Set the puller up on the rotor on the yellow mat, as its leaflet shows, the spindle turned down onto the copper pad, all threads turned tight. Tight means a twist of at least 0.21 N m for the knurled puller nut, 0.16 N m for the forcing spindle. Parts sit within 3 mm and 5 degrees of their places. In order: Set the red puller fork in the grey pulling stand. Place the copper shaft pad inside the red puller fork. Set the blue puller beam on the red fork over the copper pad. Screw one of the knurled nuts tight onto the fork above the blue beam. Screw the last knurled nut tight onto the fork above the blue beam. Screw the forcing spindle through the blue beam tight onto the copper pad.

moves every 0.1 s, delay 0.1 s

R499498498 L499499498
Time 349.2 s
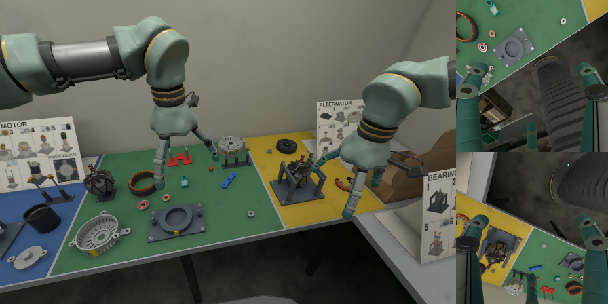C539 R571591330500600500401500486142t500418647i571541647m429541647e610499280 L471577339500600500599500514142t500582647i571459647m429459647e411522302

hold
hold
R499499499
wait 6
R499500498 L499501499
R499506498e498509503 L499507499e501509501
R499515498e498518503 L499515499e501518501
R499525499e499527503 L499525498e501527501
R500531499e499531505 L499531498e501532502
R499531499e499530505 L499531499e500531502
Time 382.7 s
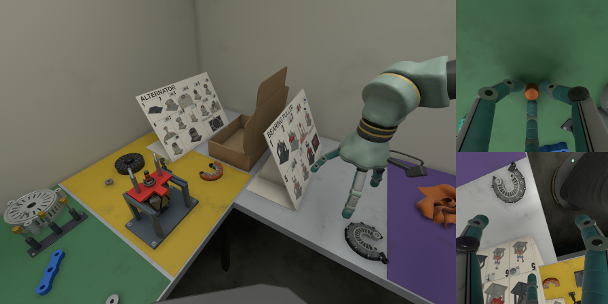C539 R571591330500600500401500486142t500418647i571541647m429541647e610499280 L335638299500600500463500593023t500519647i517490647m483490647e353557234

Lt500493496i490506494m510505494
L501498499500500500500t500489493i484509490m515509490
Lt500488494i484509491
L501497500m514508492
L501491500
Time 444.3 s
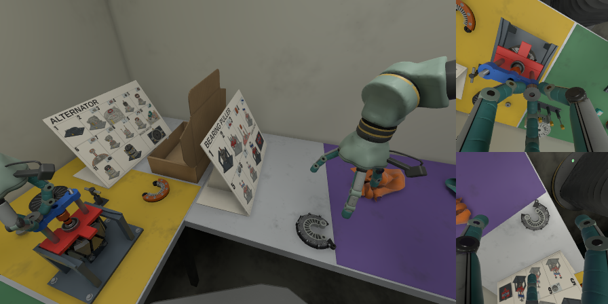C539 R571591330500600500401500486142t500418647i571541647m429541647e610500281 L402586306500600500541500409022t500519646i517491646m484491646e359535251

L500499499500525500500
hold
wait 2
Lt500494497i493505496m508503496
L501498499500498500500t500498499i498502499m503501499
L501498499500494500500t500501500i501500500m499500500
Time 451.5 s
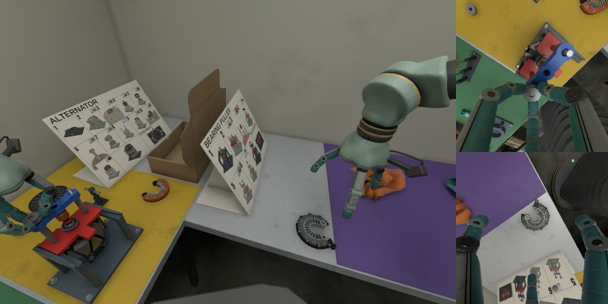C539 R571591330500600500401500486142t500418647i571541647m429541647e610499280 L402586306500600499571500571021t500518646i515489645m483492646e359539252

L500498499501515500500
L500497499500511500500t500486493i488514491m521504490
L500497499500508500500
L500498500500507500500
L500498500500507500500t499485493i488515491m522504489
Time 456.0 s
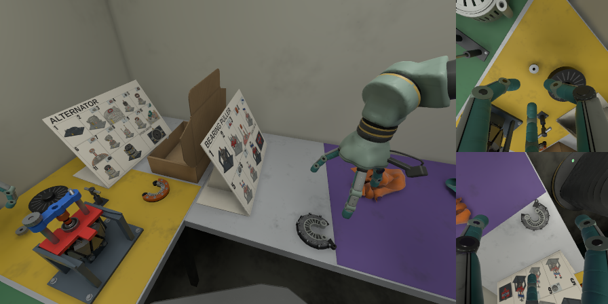C539 R571591330500600500401500486142t500418647i571541647m429541647e610499280 L343614331500600499416501554044t500530647i526485646m474485646e362555262

L499526500501486501500
L501513499
hold
hold
L501498499500500500500
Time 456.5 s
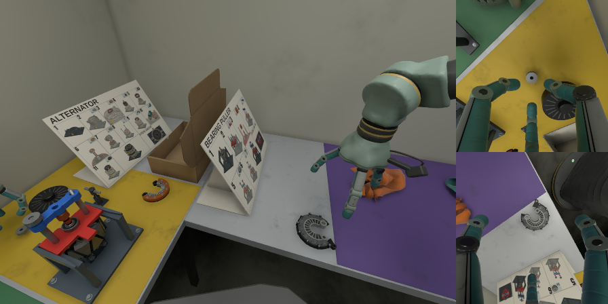C539 R571591330500600500401500486142t500418647i571541647m429541647e610499280 L343622331500600500410500544044t500530647i526485646m474485646e361559263

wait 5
L502497500
hold
hold
hold
L501501499
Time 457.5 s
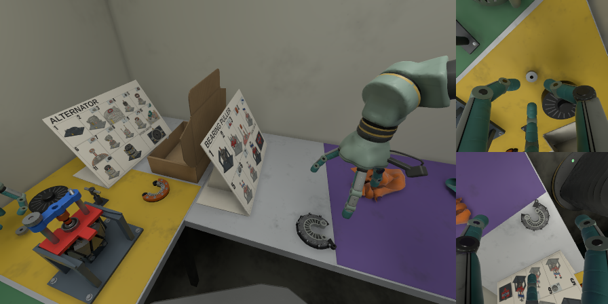C539 R571591330500600500401500486142t500418647i571541647m429541647e610499280 L343621331500600500410500544044t500530647i526485646m474485646e362559263

L501514499
L502528499
L502536499
L501535499
L500527499
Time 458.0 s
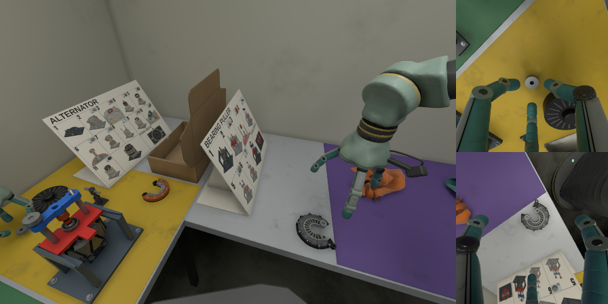C539 R571591330500600500401500486142t500418647i571541647m429541647e610499280 L343632331500600500410500544044t500530647i526485646m474485646e363564264

L500520499
L501510499
hold
hold
hold
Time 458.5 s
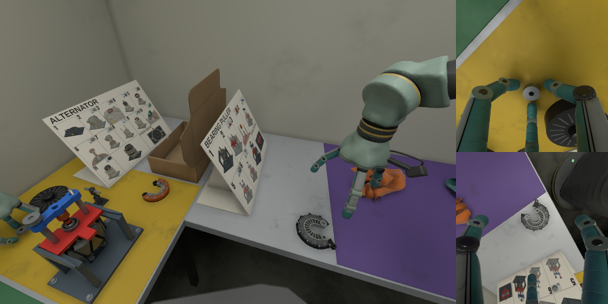C539 R571591330500600500401500486142t500418647i571541647m429541647e610499280 L343638331500600500410500544044t500530647i526485646m474485646e363567264

Lt500492500i493504500m507504500
Lt500488500i490506500m510506500
Lt500488500i490506500m510506500
Lt500498499i497501499m502501499
Lt500495498i493504497m507504497
Lt500492496i489507494m511506494
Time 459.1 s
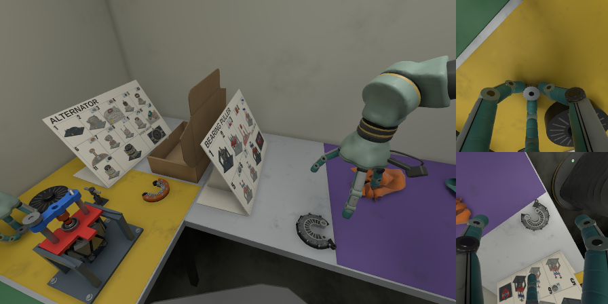C539 R571591330500600500401500486142t500418647i571541647m429541647e610499280 L343638331500600500410500544025t500520646i518490646m482490646e363567264

Lt500491496i488507494
L501497499m511506495
L501491499m510506495
L502481499500499500500
L503465499500494500500
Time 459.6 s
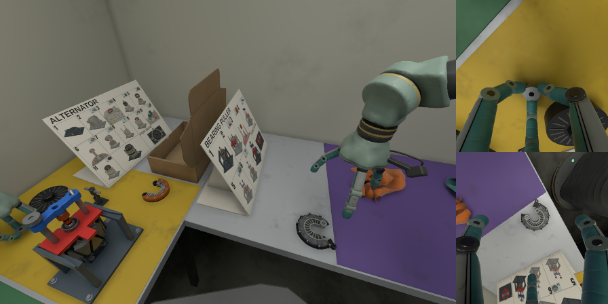C539 R571591330500600500401500486142t500418647i571541647m429541647e610499280 L343636331500600500410500543022t500519646i517490646m483490646e363566264

L506451499500486500500
L511439498500477500500
L518434497500469500500
L527434496500462500500t500491496i488507494m511507495
L534438496500458500500t500490496i486508493m512508494
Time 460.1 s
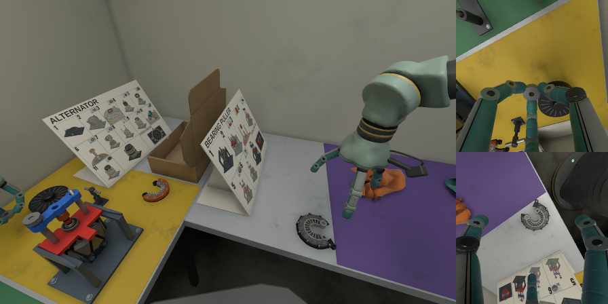C539 R571591330500600500401500486142t500418647i571541647m429541647e610499280 L348612331500600500401500511022t500518646i517490646m483490646e361556261

L543444495500454500500t500489495i485509492m514509493
L550449495500452499500
L556455495500450499500m514508493
L560460495500450499500
L563465494499451499500
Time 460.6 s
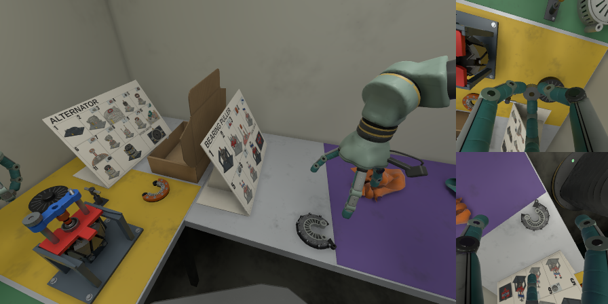C539 R571591330500600500401500486142t500418647i571541647m429541647e610499280 L369591329500600501418500443022t500519646i517491646m484491646e361549260

L564468494500453499500e509490518
L565470494500455499500e511487520
L566472494500459499500
L564476493499464499500
L559484494499471499500
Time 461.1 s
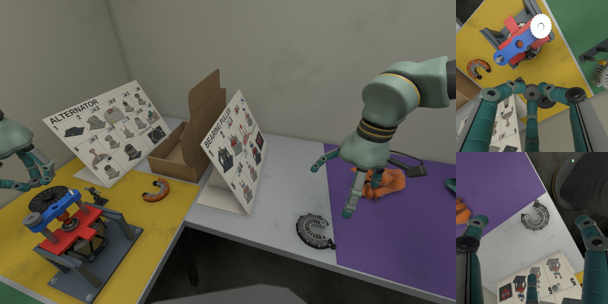C539 R571591330500600500401500486142t500418647i571541647m429541647e610499280 L396579326500600501468500405022t500519646i517491646m484491646e365545268

L544497495500480500500
L527509497500489500500
L512511498
hold
L500500498500500499500
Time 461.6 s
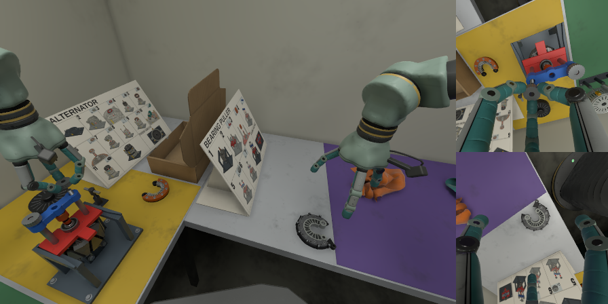C539 R571591330500600500401500486142t500418647i571541647m429541647e610499280 L408580325499600500486500401022t500519646i517491646m484491646e368547274

L500499498
hold
hold
L501500498
L502501497
L502503497
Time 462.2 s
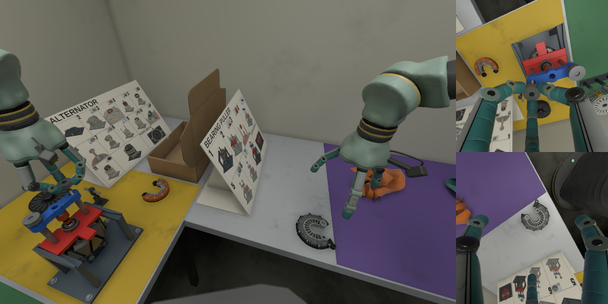C539 R571591330500600500401500486142t500418647i571541647m429541647e610499280 L408581325500600500486500401022t500519646i517491646m484491646e368548274

L501503498
L500504499
L500504499
L500505499
L500504498
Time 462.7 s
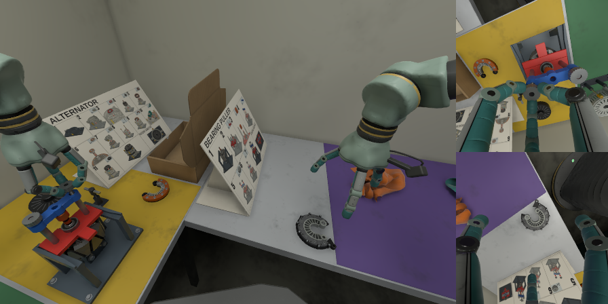C539 R571591330500600500401500486142t500418647i571541647m429541647e610499280 L409583325500600500486500401022t500519646i517491646m484491646e368550274

L500504499
L500503499
L500502499
hold
hold
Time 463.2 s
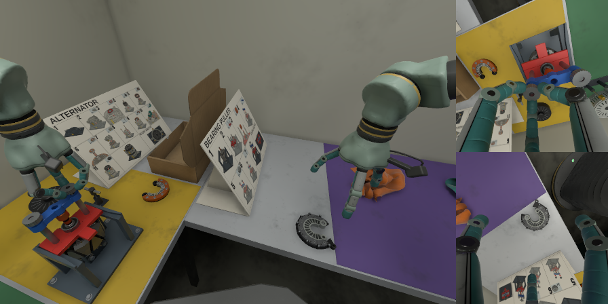C539 R571591330500600500401500486142t500418647i571541647m429541647e610499280 L409584325500600500486500401022t500519646i517491646m484491646e367551274

L500501499500521500500i487508493m512508493
L499500499500543500500t500490496m511507494
L499500499500561500500i488507494
L499500499500566500500t500491496i489507494m511506495
L499500499500567500500
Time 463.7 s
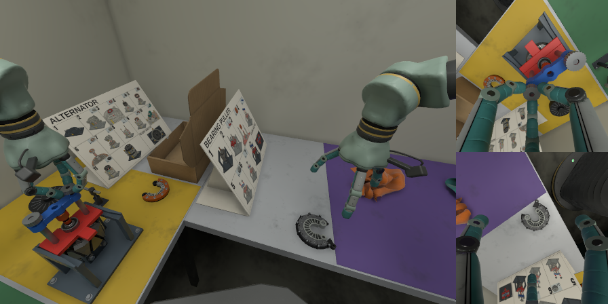C539 R571591330500600500401500486142t500418647i571541647m429541647e610499280 L408584325500600500434500425022t500519646i517490646m483491646e367547272

L499500499500567500500m510506495
L499500499500567500500
L498500500500566500500
L498499500500566500500i490508495
L498499499501566500500
